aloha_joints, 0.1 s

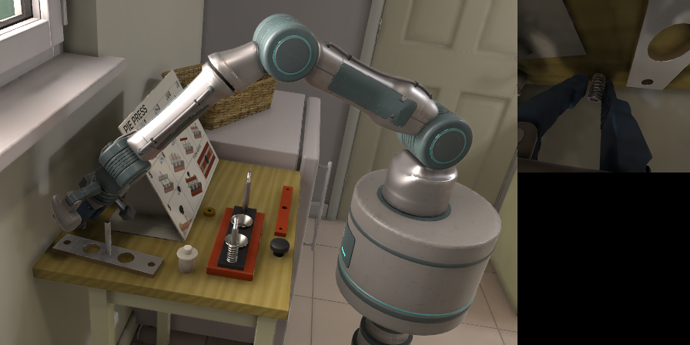R joints -20 59 77 -58 30 94, 787 160 31, 54 -26 -80, 44 90 0, 26. Torso joints 170. Base. Camera 348 1070 710, 5 -88 -47, -99 -11 11
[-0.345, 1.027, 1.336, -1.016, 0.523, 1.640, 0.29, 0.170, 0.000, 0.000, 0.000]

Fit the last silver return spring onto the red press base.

[-0.344, 1.028, 1.336, -1.016, 0.522, 1.640, 0.14, 0.170, 0.000, 0.000, 0.000]
